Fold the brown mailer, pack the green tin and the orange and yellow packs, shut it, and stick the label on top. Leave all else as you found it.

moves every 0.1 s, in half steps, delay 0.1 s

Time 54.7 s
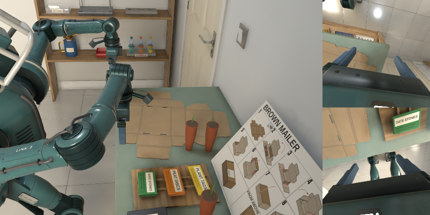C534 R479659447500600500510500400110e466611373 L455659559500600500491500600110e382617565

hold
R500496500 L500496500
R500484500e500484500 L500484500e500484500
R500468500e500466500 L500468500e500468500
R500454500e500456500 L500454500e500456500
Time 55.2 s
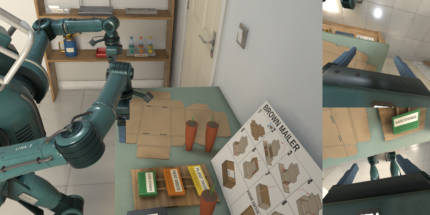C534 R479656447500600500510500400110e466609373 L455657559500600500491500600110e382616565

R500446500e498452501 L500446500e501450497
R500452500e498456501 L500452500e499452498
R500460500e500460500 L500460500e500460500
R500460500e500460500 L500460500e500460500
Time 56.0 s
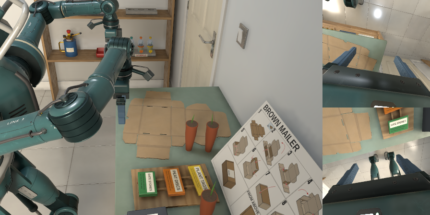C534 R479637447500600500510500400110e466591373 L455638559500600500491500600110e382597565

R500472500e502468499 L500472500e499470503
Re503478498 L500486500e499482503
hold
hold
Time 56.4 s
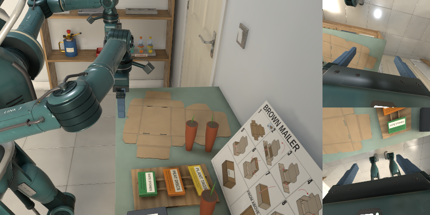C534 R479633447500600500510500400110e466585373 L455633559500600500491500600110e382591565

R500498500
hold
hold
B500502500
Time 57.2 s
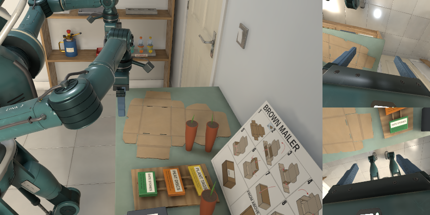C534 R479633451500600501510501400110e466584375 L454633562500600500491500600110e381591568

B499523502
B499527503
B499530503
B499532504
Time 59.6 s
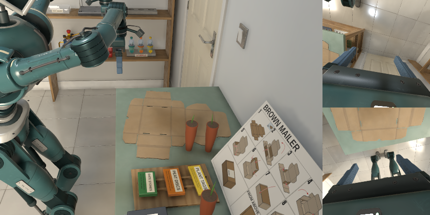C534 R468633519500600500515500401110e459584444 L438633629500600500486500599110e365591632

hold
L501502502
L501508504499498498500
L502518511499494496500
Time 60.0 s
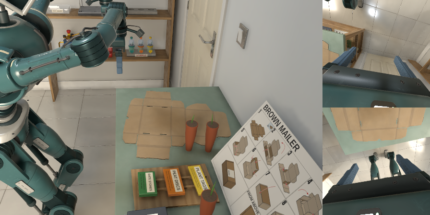C534 R468633519500600500515500401110e459584444 L438633630500600500486500599110e365591632

L504532517499490496500
L506546520498488494500
L512558521497486492500e492558510
L520570516496484491500e501568509
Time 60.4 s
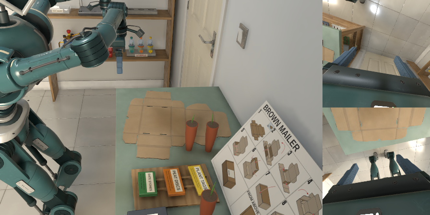C534 R468633519500600500515500401110e459584444 L440643634505600498477503597110e363602635

L529580507496484491500e509578506
L542590494495488489500e519590504
L555592478497490488500e529594497
L571586458498494487500e547592491
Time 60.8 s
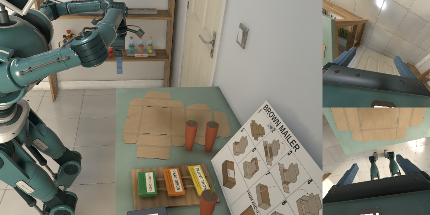C534 R468633519500600500515500401110e459584444 L447659634512599496468508595110e365615635

L584584439500498486500e558590483
L597572419501504483500e573582476
L607558398501508480500e582572467
L612538383504512478500e590558462
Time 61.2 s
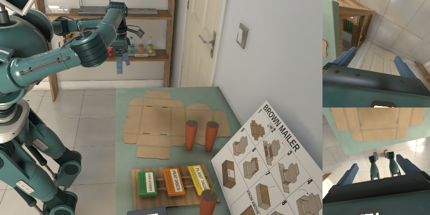C534 R468633519500600500515500401110e459585444 L466676619522597496470511595110e378635632

L613520370508514476500e594546454
L609502360508516473500e597532450
L601486359508516473500e594520447
L588476362510516472500e589508446
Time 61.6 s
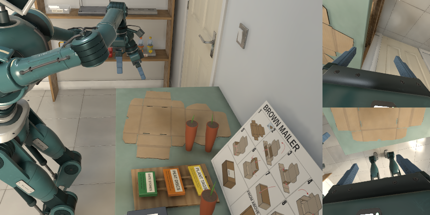C534 R468633519500600500515500401110e459584444 L490679592539592498482509598110e399645623

L576466365510516472500e580500447
L561462378508516473500e568492450
L546464395508514476500e555490456
L533466413507512478500e543488464
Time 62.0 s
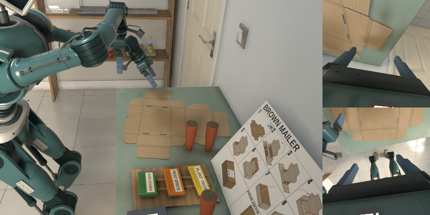C534 R468633519500600500515500401110e459584444 L506672564556583500494504600110e416645611

L523474434504510485500e533490473
L515482457503508491500e521492484
L507492481
L501496494
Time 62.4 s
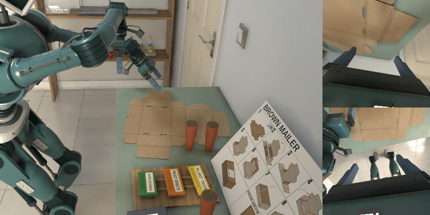C534 R468633519500600500515500401110e459585444 L511667552564577500501500600110e424643605

L498500501499500498500
hold
hold
hold
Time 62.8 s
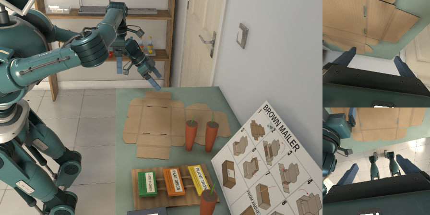C534 R468633519500600500515500401110e459585444 L511667552565576499501500600110e424643605

R496502505504502502500
R492502513508504504500
R486504522514508510500
R478504529519514514500e506514494
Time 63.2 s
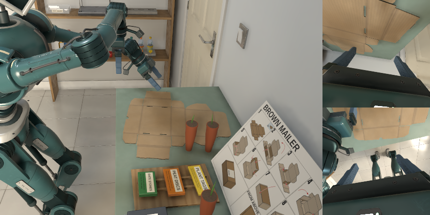C534 R467633521498600504512505401110e459585444 L511667552565576499501500600110e424643605

R472504538522518519500e504514492
R466498547528520524500e505516489
R462492554533526531500e507526486
R461484557536530536500e509532484
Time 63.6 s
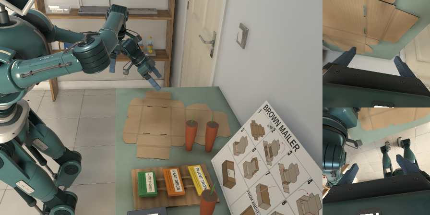C534 R460633530484596524496523403110e460588442 L511667552564576499501500600110e424643605

R459474561539536544500e509534484
R461460564539540551500e508536483
R465446564540542560500e508542483
R477432559540546567500e506546477
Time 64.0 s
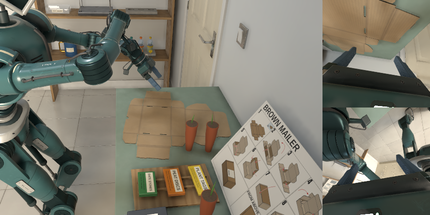C534 R452626543464576555460540418110e462595439 L511667552565576499501500600110e424643605

R489418553538550576500e504546473
R507408543536550584500e502548474
R527400533538550593500
R550402517536550598500
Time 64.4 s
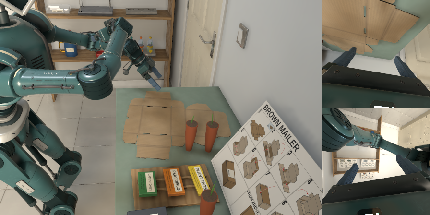C534 R451608554458533585415520450110e463605434 L511667552564576499501500600110e424643605

R573406502534548605500
R594418486534546609500
R613436471536544613500
R628458454536540615500
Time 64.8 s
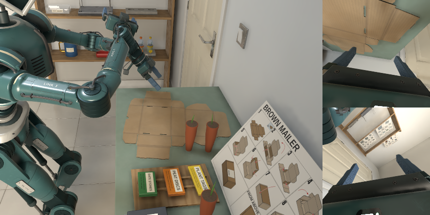C534 R468589553485486598413456480110e462616428 L511667552565576499501500600110e424643605

R638482437537540617500
R638510423539540616500
R634540413540538615500e480554473
R626568404541538612500e477552472
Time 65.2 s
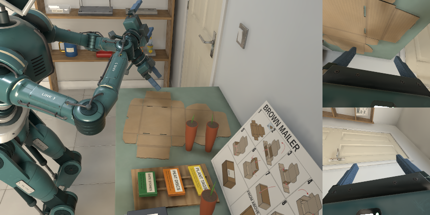C534 R497588539535469588471407479110e459627422 L511667552565576499501500600110e424643605

R611588400540540608500e476546471
R588606401539540602500e476542475
R570620399537542595500e475538473
R548628399535542589500e473534474
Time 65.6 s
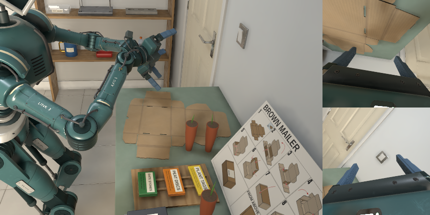C534 R519608518575492566534420451110e454636416 L511667552564576499501500600110e424643605

R528630402532542584500e475530476
R507626409528542578500e476526478
R491622415523542571500e478524481
R479610421519542564500e479522483
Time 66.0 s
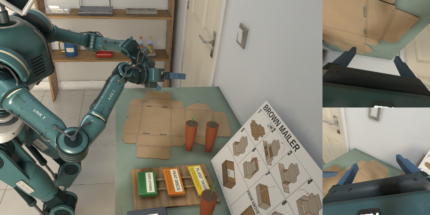C534 R524635498585530543552462423110e449643410 L511667552564576499501500600110e424643605

R470598429516538557500e480518484
R465586437512536550500
R462574443507532543500
R463562452505528537500
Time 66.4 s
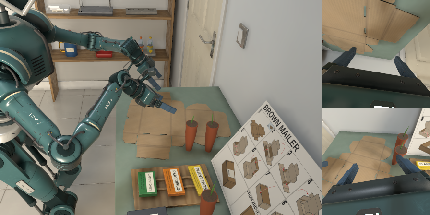C534 R517655483576560524538490408110e444648406 L511667552565576499501500600110e424643605

R466550460505522530500
R470536469504518524500
R477526477502514518500
R487516487499510510500
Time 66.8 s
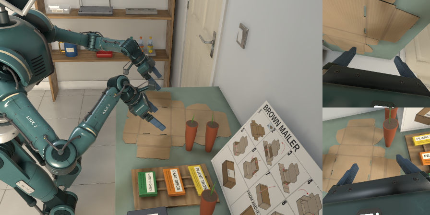C534 R510665475565574516524500403110e441650404 L511667552565576499501500600110e424643605

R494508494499504506500
R497502499
hold
hold
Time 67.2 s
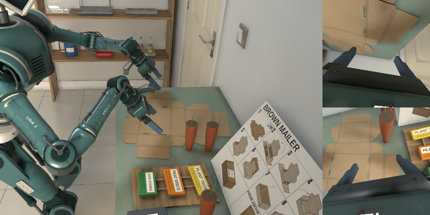C534 R509667474563577514521500402110e441650403 L511667552564576499501500600110e424643605

R502514499500500500460 L502512499500500500460
R501526497500500500460 L502526499500500500460
R501534497500500500460 L503532501500500500460
R499532498500500500460 L503530501500500500460
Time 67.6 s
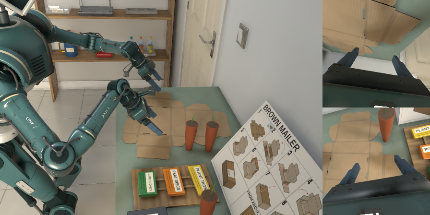C534 R509670473563577514521500402095e440651403 L511670552564577499501500600093e424644605

R499530498500500500460 L502530499500500500460
R501530497500502500460 L502530499500500500460
R501532497500502500460 L503532501500500500460
R502532499500500500460 L503532501500500500460
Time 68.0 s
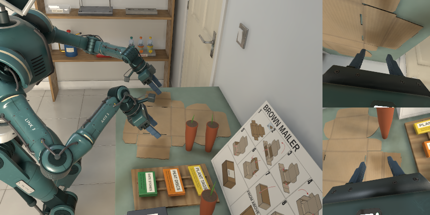C534 R509677473563577513520500402059e437653403 L512677552564577500501500600057e423647604

R502530499500500500460 L502530499500500500460
R499530498500500500460 L500530500500500500460
R499530498500500500464 L500530500500500500466
R501530497 L502528499
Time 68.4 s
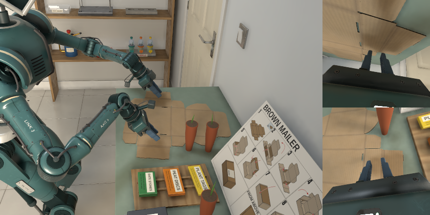C534 R509684472563577513520500402023e436656402 L512684552564577500501500600021e422650603

R502526499 L502524499
R500524500 L500524500
R498522501 L498522501
R500522500 L498520501
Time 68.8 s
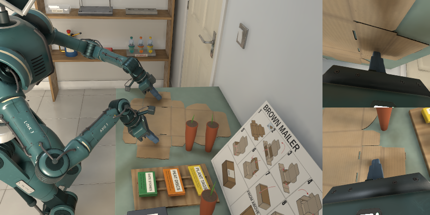C534 R509689472563577513520500402000e434658402 L512689552564577500501500600000e421652602

R500514500 L501512502
hold
hold
R493510500 L489516502e496498508
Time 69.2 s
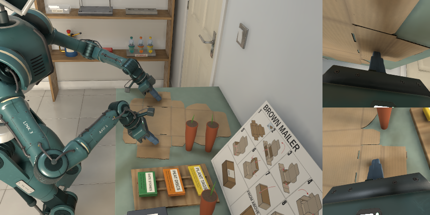C534 R509690472563576513520500402000e433658403 L512690552565576499501500600000e420653602

R484512501498498501500 L475518502
R466512503499496503500e487496484 L450520504501502504500
R450512504501494504500 L427520505
R440512507499494506500 L406520507
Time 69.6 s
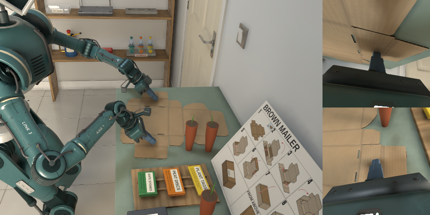C534 R505690473564575514522500402000e432658401 L507690552566575499502500600000e418652605

R433512508498494504500 L397520508500502507500
R429512509499492503500 L392520507
R429514509501492504500 L393520506500502507500
R435514507499494506500 L402520505
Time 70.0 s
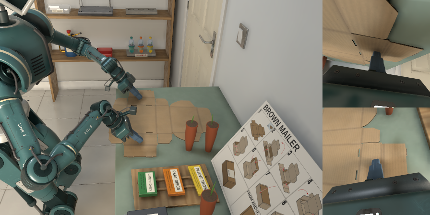C534 R492690474564575517527500404000e427658397 L487690553567574498503500600000e406653613

R442514507499494506500 L415520506500502507500e457490529
R458514506 L436520504
R472514504 L456520503
R482514502498498508500 L472520502
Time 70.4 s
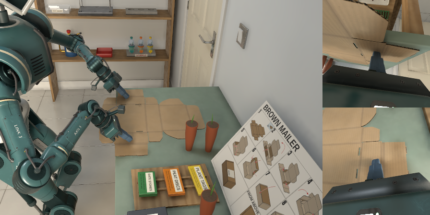C534 R483690475564575519529500404000e423659394 L473690554567574497504500600000e397652619

hold
hold
hold
hold
